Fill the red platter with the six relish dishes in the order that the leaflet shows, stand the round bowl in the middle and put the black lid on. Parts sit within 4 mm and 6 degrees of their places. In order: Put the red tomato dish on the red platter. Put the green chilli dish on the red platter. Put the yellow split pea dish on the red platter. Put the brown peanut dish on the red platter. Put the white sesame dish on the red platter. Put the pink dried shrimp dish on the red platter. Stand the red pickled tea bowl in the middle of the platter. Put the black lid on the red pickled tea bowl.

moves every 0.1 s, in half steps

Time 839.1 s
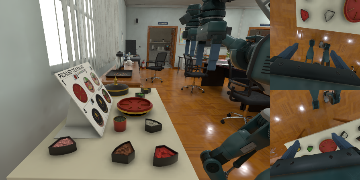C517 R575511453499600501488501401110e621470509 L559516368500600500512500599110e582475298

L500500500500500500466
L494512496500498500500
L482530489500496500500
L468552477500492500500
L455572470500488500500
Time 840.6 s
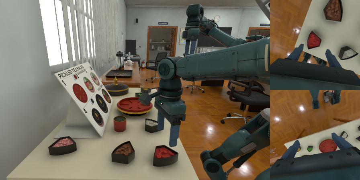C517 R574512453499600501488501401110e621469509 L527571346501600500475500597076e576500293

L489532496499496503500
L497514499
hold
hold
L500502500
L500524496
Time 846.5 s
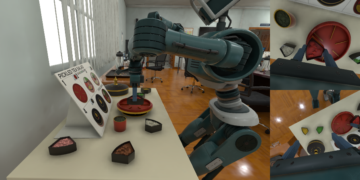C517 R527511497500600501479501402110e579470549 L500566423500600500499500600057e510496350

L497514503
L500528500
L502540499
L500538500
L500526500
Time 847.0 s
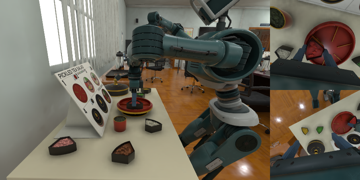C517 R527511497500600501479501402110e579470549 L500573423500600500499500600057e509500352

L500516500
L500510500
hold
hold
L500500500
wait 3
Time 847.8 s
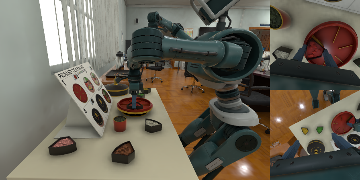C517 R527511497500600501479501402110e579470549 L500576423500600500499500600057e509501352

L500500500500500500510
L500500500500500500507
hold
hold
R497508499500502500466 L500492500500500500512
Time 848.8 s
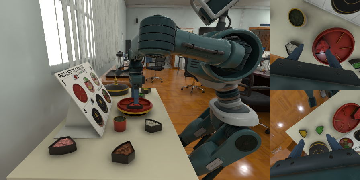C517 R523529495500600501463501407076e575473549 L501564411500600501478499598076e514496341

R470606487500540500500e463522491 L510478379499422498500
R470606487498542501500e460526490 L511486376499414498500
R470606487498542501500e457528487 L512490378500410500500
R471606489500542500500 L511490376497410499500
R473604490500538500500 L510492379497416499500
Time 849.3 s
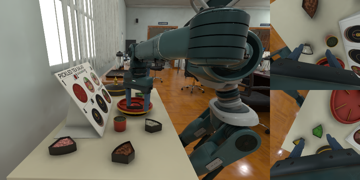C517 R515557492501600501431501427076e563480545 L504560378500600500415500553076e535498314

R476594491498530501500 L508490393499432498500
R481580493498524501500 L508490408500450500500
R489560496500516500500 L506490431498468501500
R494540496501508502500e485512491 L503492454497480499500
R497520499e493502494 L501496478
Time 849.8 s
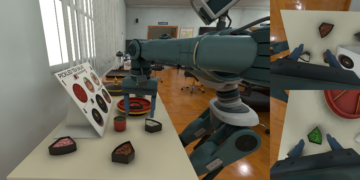C517 R511574491500600500421500439076e556488542 L506558360500600500402500520076e553504303

hold
hold
hold
R496506511499502498500
R495514518
R496528515
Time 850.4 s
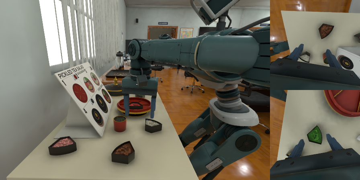C517 R511576492501600500420500440076e556489543 L506558359500600500402500520076e554504303

R498538505
R500540500
R499536498498500501460
R499522498498500501460
R500512500501500502460
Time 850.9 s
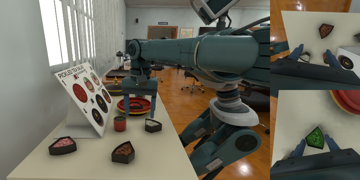C517 R511585493501600499420500440062e554494542 L506558359500600500402500520076e554504303

R500504500501500502460
R500504500500500500490
R500504500499500498490
R500504500500500500490
hold
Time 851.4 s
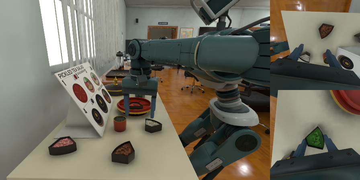C517 R510585493500600500420500440057e554494542 L506558359500600500402500520076e554504303

hold
hold
R497484499
R489462494500504500500
R463446477500518500500
R441442459500534500500e467470456
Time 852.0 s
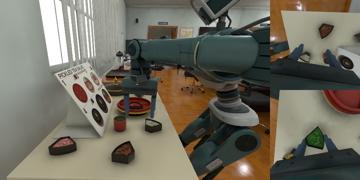C517 R507578491500600499417500444057e553491541 L506558359500600500402500520076e554504303

R430446440501552497500
R432452428502564499500
R439460416500570500500
R446464406500574500500
R462472399500574500500
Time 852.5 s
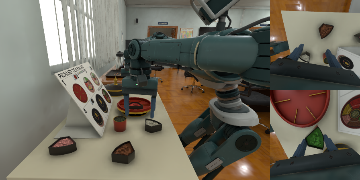C517 R490566472501600500400501498057e540486521 L506558359500600500402500520076e554504303

R476476394500572500500e466484408
R489484399500560500500e475486417
R498496413500546500500e483492429
R506510436500532500500e487500449
R506518460500518500500
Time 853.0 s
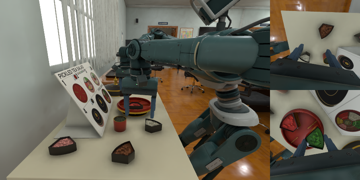C517 R487564448500600500411500546057e534484501 L506558359500600500402500520076e554504303

R505512482498508501500
R502506495
hold
hold
R496502511
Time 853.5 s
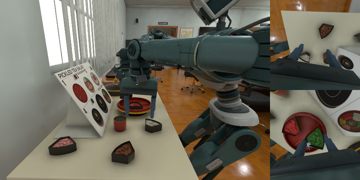C517 R488566446500600499413500549057e533485499 L506558359500600500402500520076e554504303

R491508519503500501500
R491512515
R498516505
R500528500
R500540500
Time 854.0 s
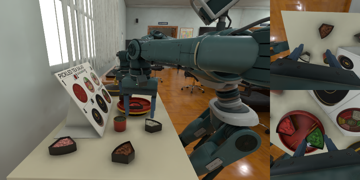C517 R487570448499600500413499549057e533487500 L506558359500600500402500520076e554504303

R500538500
R500528500
R498516501
R500510500
hold
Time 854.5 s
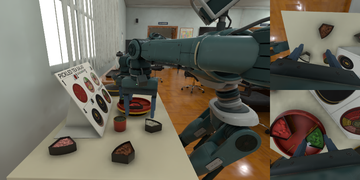C517 R486576448499600500413499549057e531491499 L506558359500600500402500520076e554504303

hold
R500500500
hold
hold
R500500500500500500500
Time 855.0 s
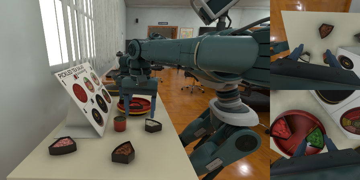C517 R486576448499600500413499549057e531491499 L506558359500600500402500520076e554504303

R500500500500500500510
R500500500500500500507
hold
hold
R500494500500500500512
R501474502
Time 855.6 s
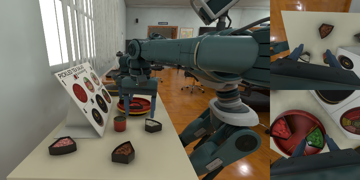C517 R486575448499600500413499549067e532491499 L506558359500600500402500520076e554504303

R506458517500492500500
R521454550500478500500
R538462582500460500500
R545474603498440501500
R549488607500424500500e553486606
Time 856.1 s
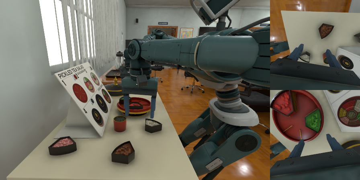C517 R493566463499600500403499523076e539484516 L506558359500600500402500520076e554504303

R549498607500414500500e556498598
R549500607500408500500e561506595
R548504604500408500500e565514589
R545506603500408500500e567516579
R545510603502406499500e574518576
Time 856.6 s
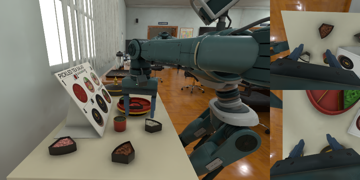C517 R506566491500600499417499445076e556485541 L506558359500600500402500520076e554504303

R548512604503408501500e577522568
R549514607501410502500e587526566
R548518605500418500500
R543522595500432500500e582544548
R534526575502448499500e564540534
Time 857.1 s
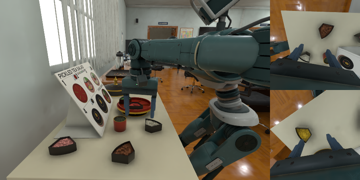C517 R519570517500600499477499403076e578493558 L506558359500600500402500520076e554504303

R523528555502466499500
R512524532502480499500
R506514513
R502504504
R500500500
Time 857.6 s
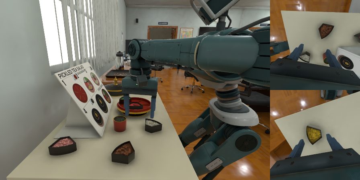C517 R523575525501600500495500400076e584497560 L506558359500600500402500520076e554504303

hold
R500508500
R501530502501500502500
R502546504
R501544502
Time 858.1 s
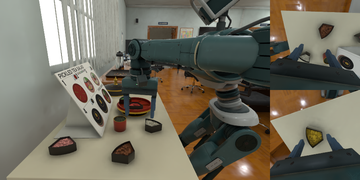C517 R523582526500600500495500400076e583499560 L506558359500600500402500520076e554504303

R501532502498500501460e496524500
R500520500498500501460e501520502
R501510502500500500460
R498502501501500502460
R500500500500500500490
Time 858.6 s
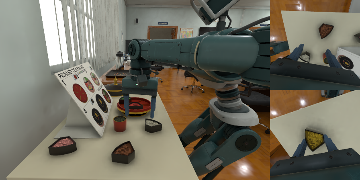C517 R523585526500600500495500400057e583502560 L506558359500600500402500520076e554504303

R500502500500500500490
R500500500500500500490
hold
hold
R498480492500502500500
R496458478500506500500
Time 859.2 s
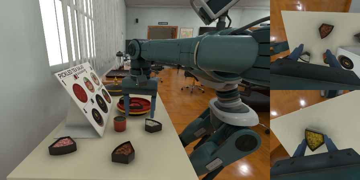C517 R523582525500600500494500400057e583502560 L506558359500600500402500520076e554504303

R494448443500522500500
R492450411500542500500
R489456386502562499500
R489464380499574498500e418470456
R489470375499584498500e414466447
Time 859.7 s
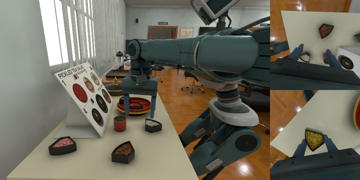C517 R520571499499600501447500415057e570496554 L506558359500600500402500520076e554504303

R490472377499588498500e414470436
R489476380499590498500e417476430
R488480382498592501500e423478423
R490482382500592500500e426480415
R489482380500592500500e431482406
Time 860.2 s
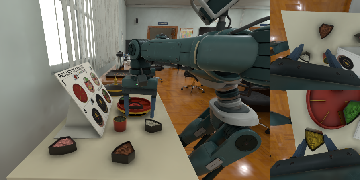C517 R517565467500600501402500481057e548489534 L506558359500600500402500520076e554504303

R490486377499588498500e438484399
R489490375498584501500e446486393
R489494384500570500500e457492397
R490500397500554500500e466500408
R492510425500536500500e477506431
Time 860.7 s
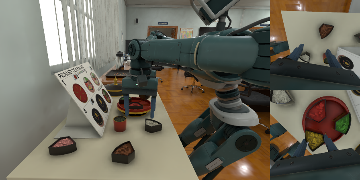C517 R513564437500600501409499542057e534487507 L506558359500600500402500520076e554504303

R496518453498524501500e486508456
R497514479
R499506494
hold
hold
R498506501
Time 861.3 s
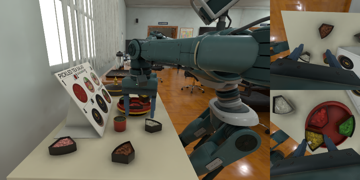C517 R513566433499600500413499549057e532488501 L506558359500600500402500520076e554504303

R497514499
R499530498
R500540500
R500538500
R500528500
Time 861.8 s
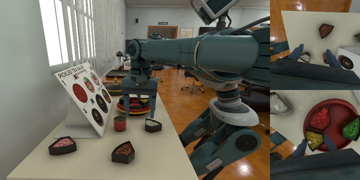C517 R513574433500600501413499549057e531492500 L506558359500600500402500520076e554504303

R500516500
R500508500
hold
hold
hold
R500500500500500500510
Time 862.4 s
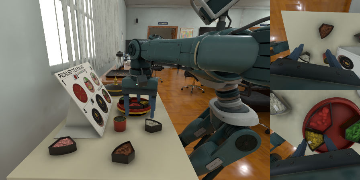C517 R513576433500600500413499549057e531493500 L506558359500600500402500520076e554504303

R500500500500500500507
hold
hold
R501488502500500500512 L496506495500504500500
R501468502 L487516486500510500500
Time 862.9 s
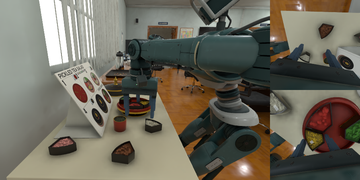C517 R513576433500600500413499549070e531493500 L505558359500600500402500521076e554504303

R494452520500504500500 L472528473501522502500
R482446552500512500500 L459538459501538502500
R471454586500522500500 L457546458500546500500
R466468604502530499500 L459550464500546500500
R465482611501534497500 L470548474500536500500
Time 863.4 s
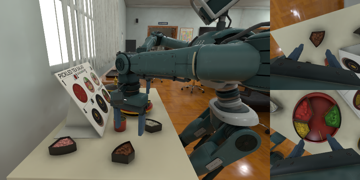C517 R508564449499600500420499561076e536487514 L496568350500600500414500551076e553506303

R465488615501540497500e540490576 L484542485499524503500
R463490616500544500500 L495528494499514503500
R462492614501546502500
R464494613502546499500
R465494615502546499500
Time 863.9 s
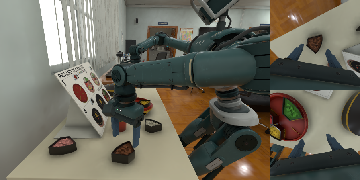C517 R499561479500600500450500587076e547486532 L494575348500600500421500561076e552506303

R464492613500542500500
R463492616500540500500
R466492608502536499500e525502526
R470492597502528499500e519500518
R475490580501520502500
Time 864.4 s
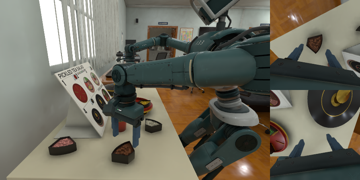C517 R490559508501600500482500598076e555488541 L494575348499600500421500561076e552506303

R481494559501514502500
R488496536502508499500
R494498516
hold
hold
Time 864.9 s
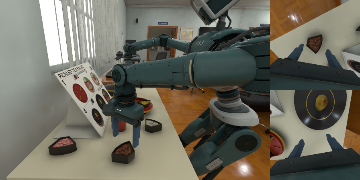C517 R488558517501600500489500599076e556489542 L494575348499600500421500561076e552507303

L499524494500504500500
L500546487499506498500
L501548488
L499536498500502500460
L500522500500500500460
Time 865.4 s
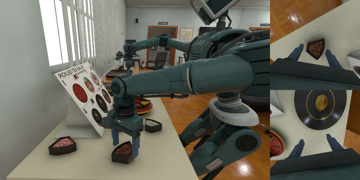C517 R488558517501600500489500599076e556489542 L494583347500600500423500563074e551508304

L500512500500500500460
L500504500500500500460
L500502500500500500490
L500502500500500500490
L500502500500500500490
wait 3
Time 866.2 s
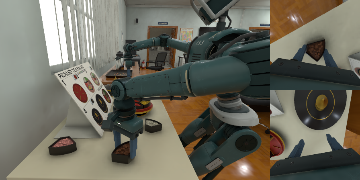C517 R488558517501600500489500599076e556489542 L494585346501600500423501563057e551508304

L500478504
L501452513500502500500
L501430541501508502500
L503424573500514500500e470476516
L503432602500522500500e444470530
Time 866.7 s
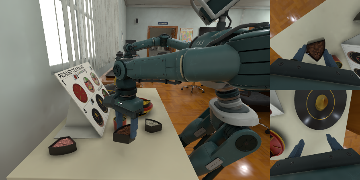C517 R488558517501600500489500599076e556489542 L494570357500600500428500569057e548505305

L504448619500526500500e428468544
L506464629500530500500e417472558
L507472631500532500500e415468570
L508480633502534499500
L506484634502534499500
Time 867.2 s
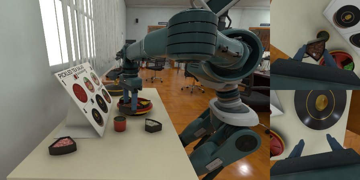C517 R488558517501600500489500599076e556489542 L496562391500600499450501587057e527497321

L504488633502534499500
L505492636500536500500
L506496634501534502500e442490617
L507498635503534501500e453490618
L506502634502532499500e463498625
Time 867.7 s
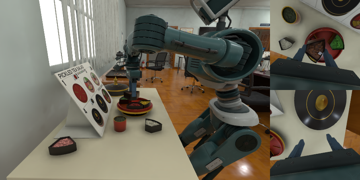C517 R488558517501600500489500599076e556488542 L498560427500600500480501598057e510494351

L505506630500528500500e473504624
L505510621501522502500
L505514606501518502500
L502520576501512502500
L499522547503508501500
